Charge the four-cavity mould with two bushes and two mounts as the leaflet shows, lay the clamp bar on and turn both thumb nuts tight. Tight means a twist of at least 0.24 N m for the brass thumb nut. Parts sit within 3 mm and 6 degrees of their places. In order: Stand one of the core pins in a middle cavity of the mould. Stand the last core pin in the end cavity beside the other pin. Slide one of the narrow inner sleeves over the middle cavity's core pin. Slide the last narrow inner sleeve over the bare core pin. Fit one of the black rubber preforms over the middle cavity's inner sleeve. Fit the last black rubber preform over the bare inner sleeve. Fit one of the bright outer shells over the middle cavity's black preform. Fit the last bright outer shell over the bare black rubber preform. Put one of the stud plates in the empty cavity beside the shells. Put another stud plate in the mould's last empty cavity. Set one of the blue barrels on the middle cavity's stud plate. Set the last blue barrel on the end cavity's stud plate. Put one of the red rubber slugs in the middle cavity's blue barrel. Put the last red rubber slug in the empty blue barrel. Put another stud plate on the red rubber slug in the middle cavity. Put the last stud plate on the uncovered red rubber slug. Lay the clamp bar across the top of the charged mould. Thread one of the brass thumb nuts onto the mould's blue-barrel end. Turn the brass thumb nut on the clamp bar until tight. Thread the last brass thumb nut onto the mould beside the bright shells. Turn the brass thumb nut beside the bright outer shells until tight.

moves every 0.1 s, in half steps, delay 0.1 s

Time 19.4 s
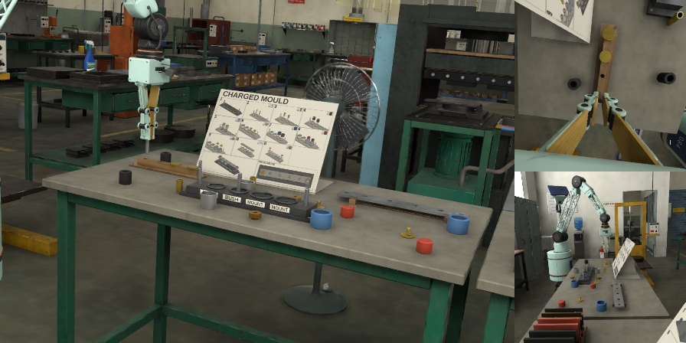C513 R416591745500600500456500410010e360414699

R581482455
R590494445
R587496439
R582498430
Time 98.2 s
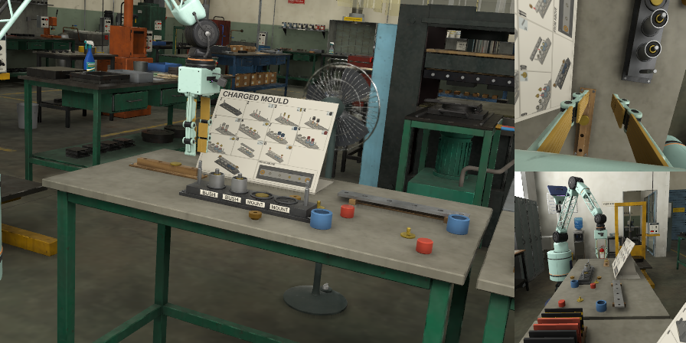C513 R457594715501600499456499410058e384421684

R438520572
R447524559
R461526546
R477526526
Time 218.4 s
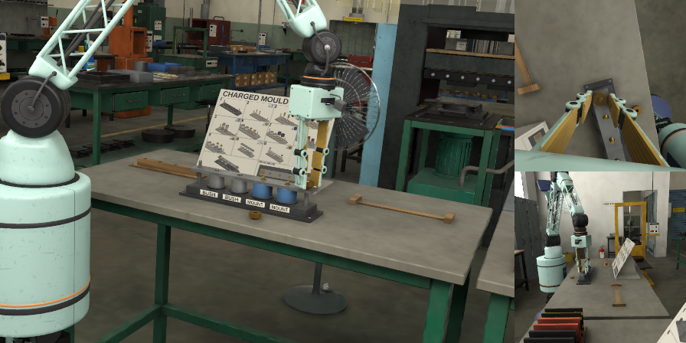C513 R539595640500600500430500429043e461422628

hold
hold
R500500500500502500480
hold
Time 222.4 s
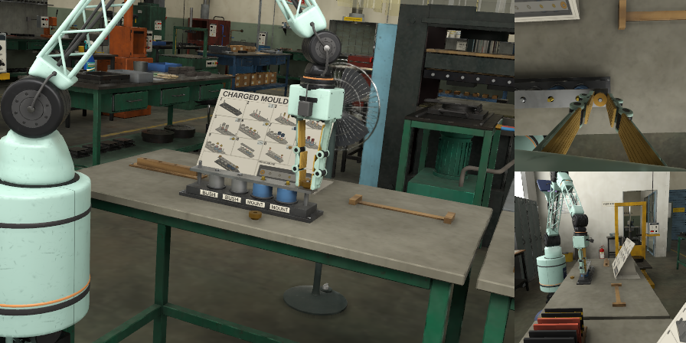C513 R539596640500600500577500436032e461422628

R500500500500570500500
R500500500500538500500
hold
hold
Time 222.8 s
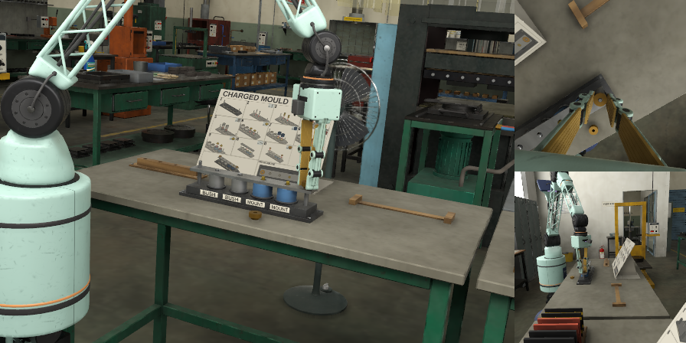C513 R539596640500600500539500408032e462422628

R500500500500500500515
R500500500500500500513
hold
hold
R500498500
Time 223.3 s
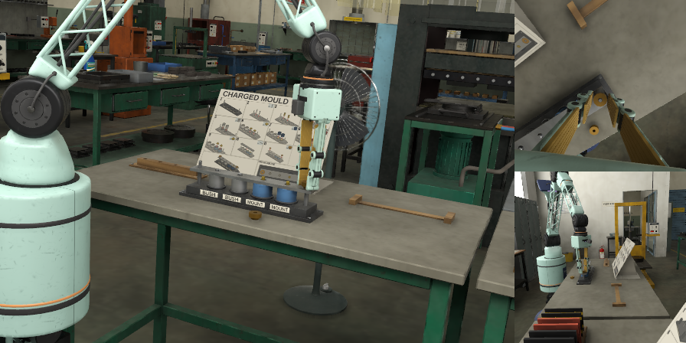C513 R539596640500600500539500408045e462422628

R500484500
R498466500
R488456495500498500500
R477460490500494500500
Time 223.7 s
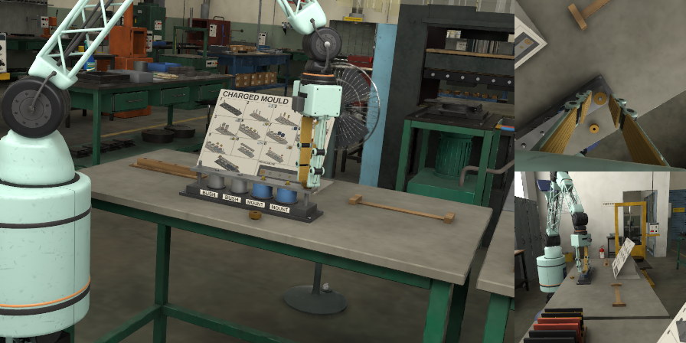C513 R539592640500600500539500408045e459421628

R475472489500472500500
R479488492500448502503
R484498494500436502500
R485500492500432502504
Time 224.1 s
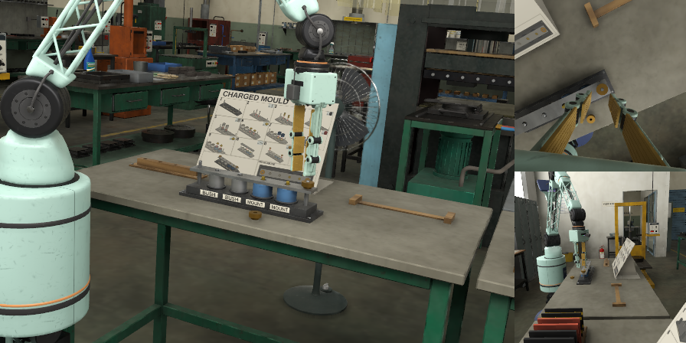C513 R534586639501600500557500417045e452416626

R483498492500432502500
R481500492500432502500
R479500492500432500500
R477500492500432500500
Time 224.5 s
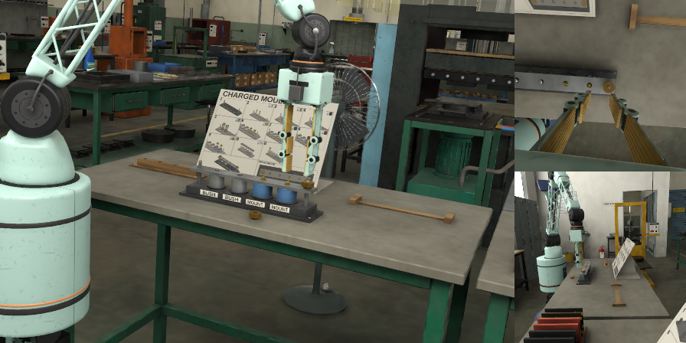C513 R530586637500600500590500456049e450415625

R477502490498432500503
R477502490498432500500
R473504491500432502500
R473504489500432502500
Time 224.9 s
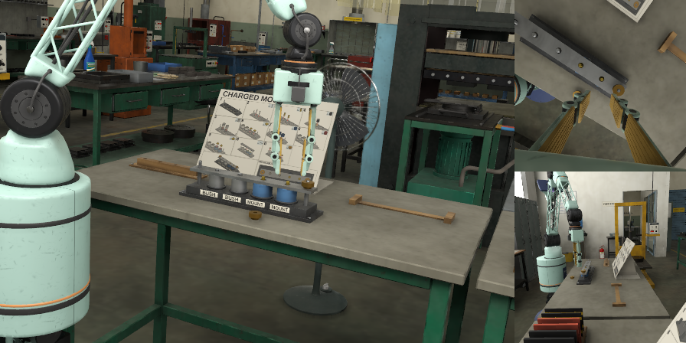C513 R525586635501600500600499505052e447413624

R475504489500432500500
R475504489500432500503
R477504492500432502500
R477506492498434502500
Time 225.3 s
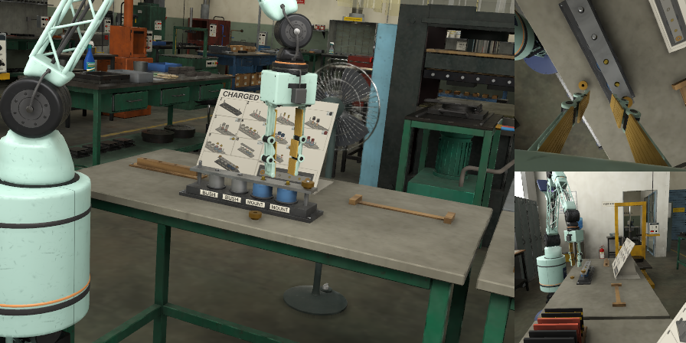C513 R520587633501600500584499554055e444412623

R479506492498432502500
R479506492500432500500
R481508492500432500500
R481508492500432502503
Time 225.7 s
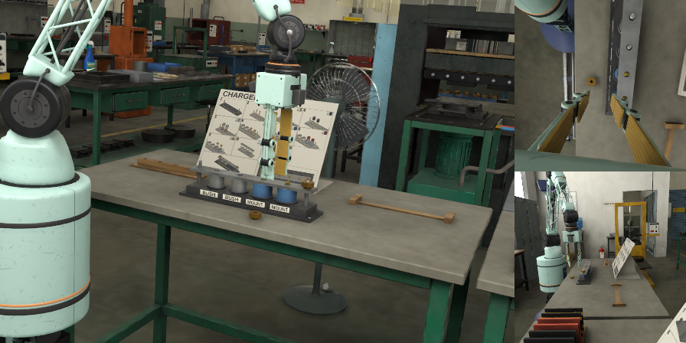C513 R515588631501600500547500588055e442411622

R483510492500432502500
R483512492500434500504
R481514492500438500500
R477520492498446500500
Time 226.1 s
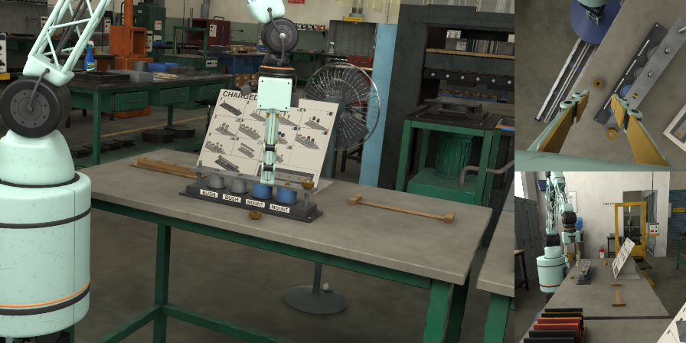C513 R511591629500600501499499600059e442410621

R475538489498466500500
R477552492
R484550494
R494534497
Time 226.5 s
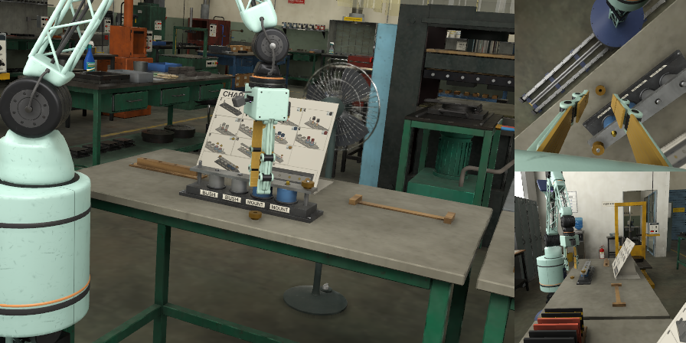C513 R506598627500600500472500596059e445412621

R498516500500500500500
hold
hold
hold
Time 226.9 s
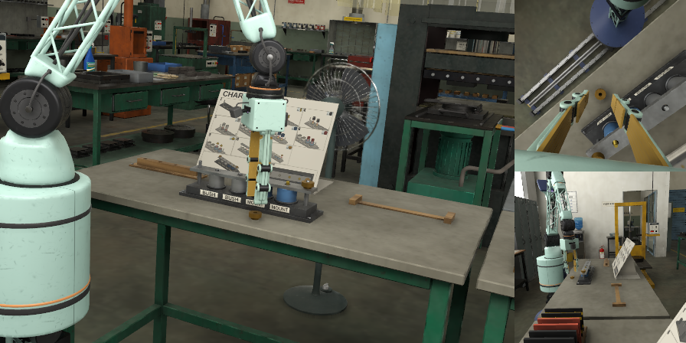C513 R505603627500600500472500596059e449414621

hold
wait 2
R500520500
R500542500
R502552500
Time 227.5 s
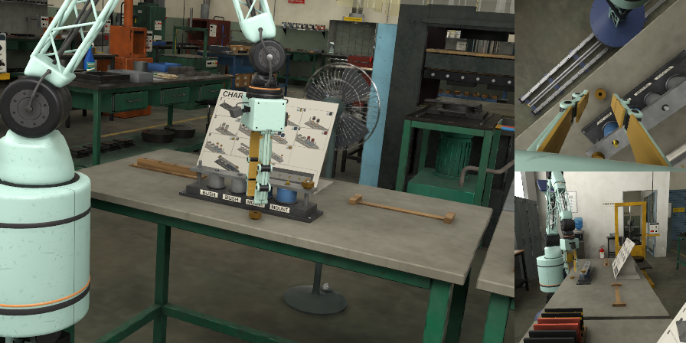C513 R505604627500600500472500596059e451415622

R500544500
R500532500500500500500
R500522500
R498510500
